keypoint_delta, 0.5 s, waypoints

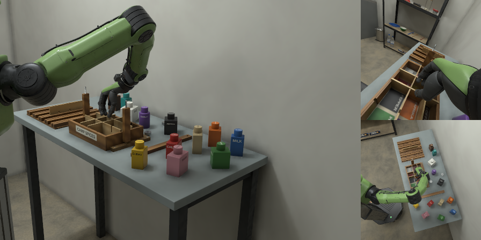R -271 460 1435, -17 98 -13, -73 -4 68, 18, tips 15 30 124, 24 63 125, 6 63 125, -10 40 65. Base. Camera 557, 1 32 95, 100 -4 0

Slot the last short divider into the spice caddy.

R500498499503499497496499503t500499500i500501500m500501500r500500501 B500500500
